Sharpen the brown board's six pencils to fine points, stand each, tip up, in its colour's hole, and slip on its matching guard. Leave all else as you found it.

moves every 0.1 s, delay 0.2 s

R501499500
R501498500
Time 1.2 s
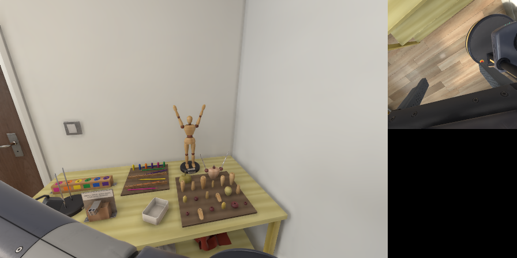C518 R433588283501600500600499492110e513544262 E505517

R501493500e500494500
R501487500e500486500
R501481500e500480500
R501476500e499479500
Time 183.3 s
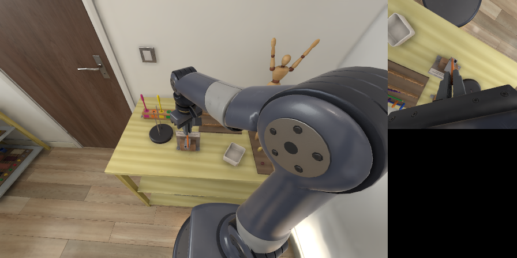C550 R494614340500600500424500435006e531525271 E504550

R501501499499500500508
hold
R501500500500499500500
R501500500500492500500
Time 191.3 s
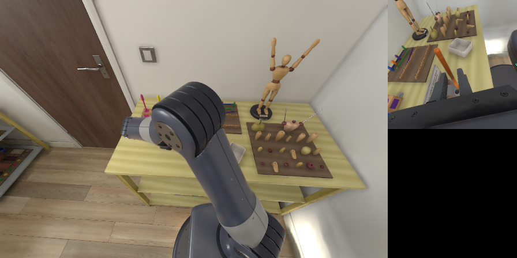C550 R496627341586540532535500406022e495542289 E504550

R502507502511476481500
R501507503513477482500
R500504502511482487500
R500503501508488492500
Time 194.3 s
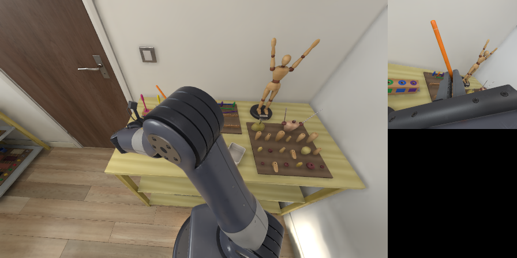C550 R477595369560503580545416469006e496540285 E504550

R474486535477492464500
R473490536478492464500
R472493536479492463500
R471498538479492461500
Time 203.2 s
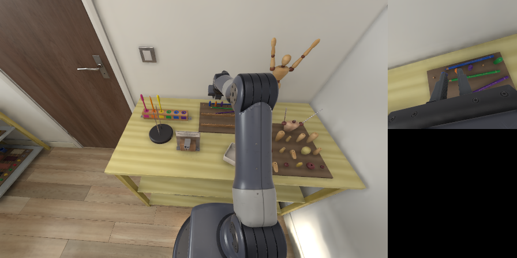C550 R538643433505583556600499493022e537557326 E504550

R500504500500500500500
hold
hold
hold
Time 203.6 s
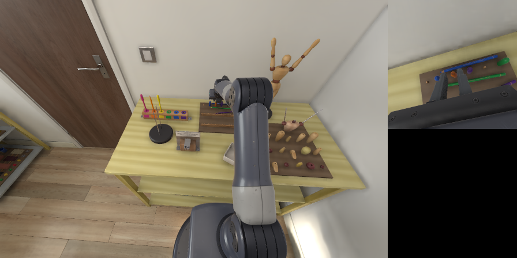C550 R539648435505582556600499493022e537559327 E504550

R501501500
R501504501
R500509502501500500500
R500512503
R500514503
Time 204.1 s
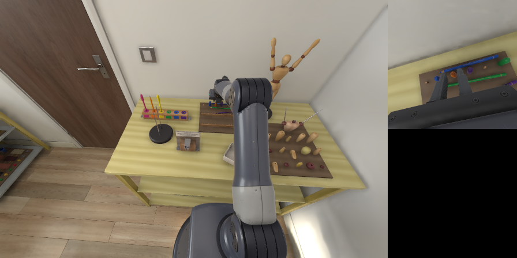C550 R539650435505582556600499493022e537561329 E504550

R501512502
R501509502
R501506501
hold
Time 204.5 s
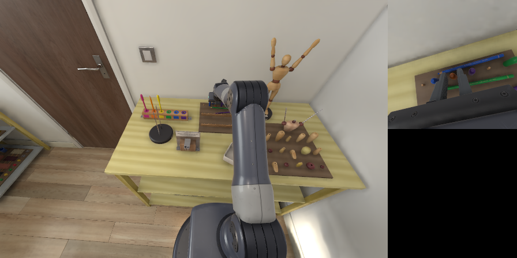C550 R539656437505582557600499493022e537564331 E504550

hold
R500499499500500500486
hold
hold
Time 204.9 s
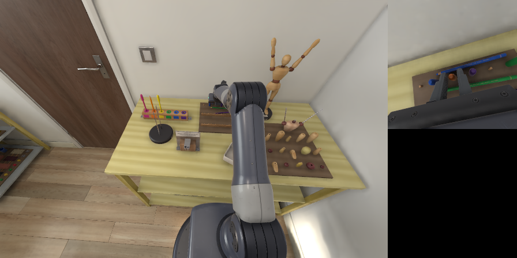C550 R539657437505582557600499493021e537565331 E504550

hold
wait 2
R501495499500500500505
R501489499
R501480499
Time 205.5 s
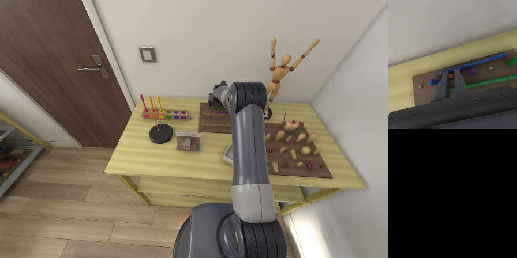C550 R539657437505582557600499493012e537565331 E504550

R498472499
R488466496499498500500
R476463493499496500500
R462465490497490499500
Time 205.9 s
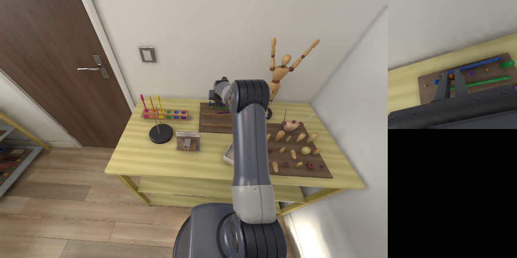C550 R538647437505582557600499493012e536559328 E504550

R450468487495483499500
R446472486495479499500
R444473485495477499500
R443475485496476500500
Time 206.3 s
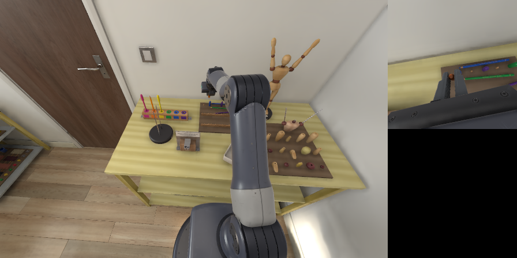C550 R520633433495585552599498512012e530554323 E504550

R443476484497475501500
R442476484498475501500
R442477484499476502500
R440478484501475503500
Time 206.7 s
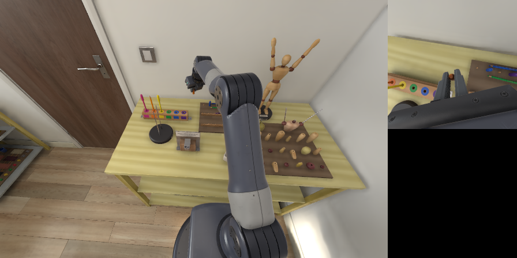C550 R491621426476588541586499551012e524553321 E504550

R441479484502475503500
R441480484503476504500
R442482484503477505500
R442485483503480505500
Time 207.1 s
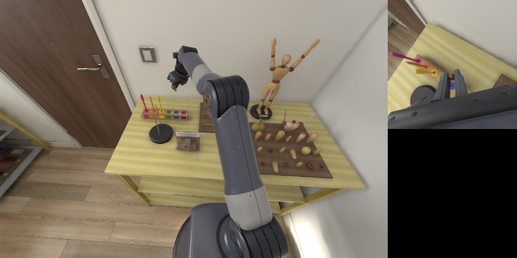C550 R468613421461586532565501576012e516557322 E504550

R446490485503485504500
R460503489502492503500
R476515493501497501500
R491515496
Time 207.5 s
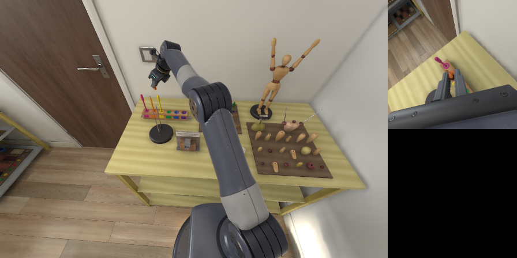C550 R444608415449583524542500591012e507564324 E504550

R498510498
hold
hold
hold
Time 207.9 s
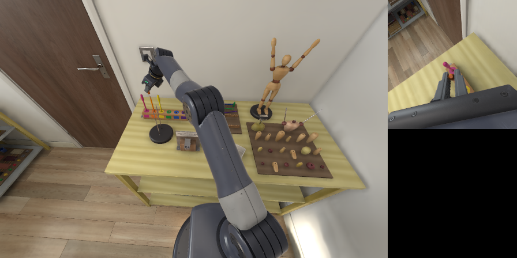C550 R439615414448582523541500591012e506564324 E504550

R502500499501500501500
R502502499
R503504499
R502505499
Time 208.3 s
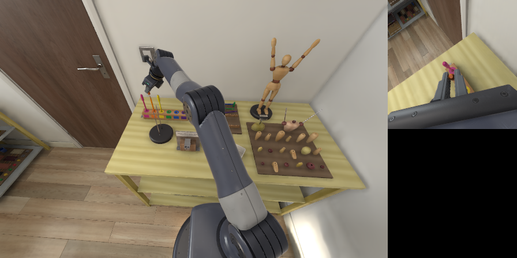C550 R440615414448582524541500591012e507564323 E504550

R501504499
R501504499
R501505498
R501505499
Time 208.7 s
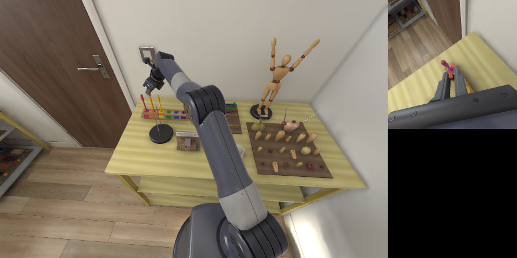C550 R440618414448582524541500591012e507564323 E504550

R501504499
R501505499
R501505499
R501507499
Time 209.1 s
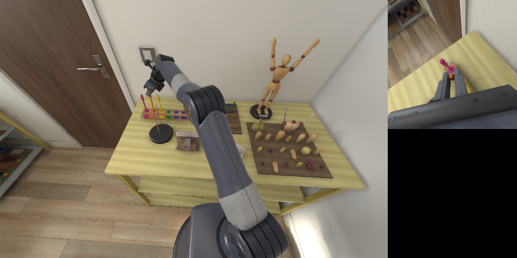C550 R440620414447582524541500591012e507564323 E504550

R501507499
R501507499
R501507499
R501507499
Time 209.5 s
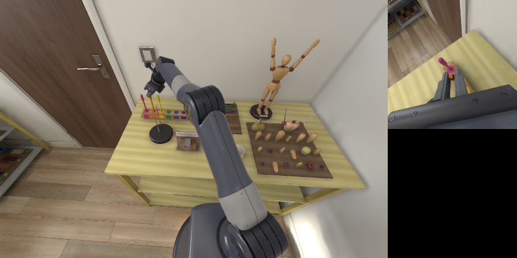C550 R440622414447582524541500591012e506564324 E504550

R501506498
R501507498
R501507499
R501507499
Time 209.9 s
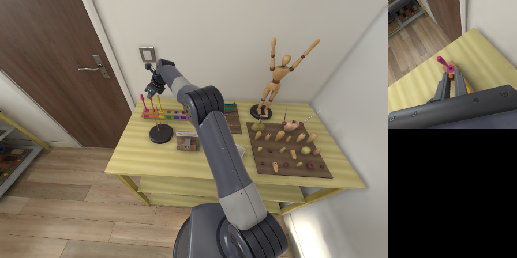C550 R440625414447582524541500591012e506564324 E504550

R501505499
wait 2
R501502499
R501500499500499499510
R501499499
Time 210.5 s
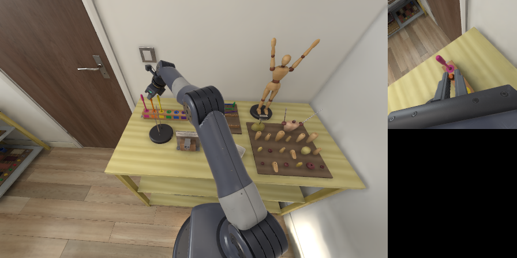C550 R440625414447581524541500591012e506565324 E504550

hold
hold
hold
hold
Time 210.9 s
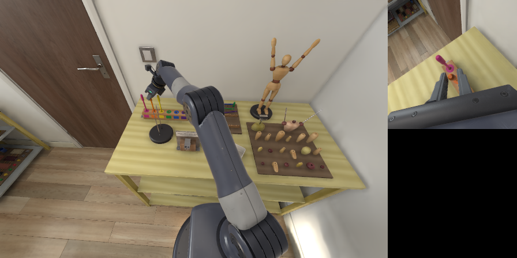C550 R440625414448582524540499592022e506565324 E504550

R501498499
R502495498
R505489498
R511480497499501500500
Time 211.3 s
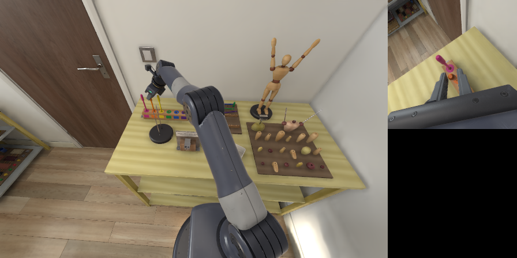C550 R440625414448582524540499592022e506564324 E504550

R519474497498503501490
R536479501493511502500
R552489506486520503500
R559497508480530505500
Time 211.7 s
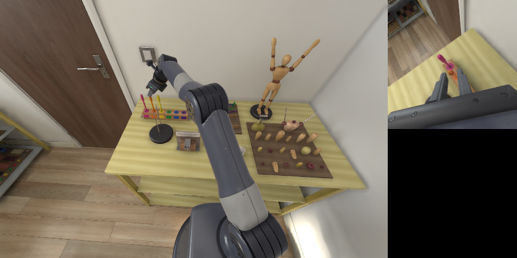C550 R446617413448582524544502590017e511559321 E504550

R561503508475539506500
R560505509473544506500
R560508510473546506500
R560510509473547505500
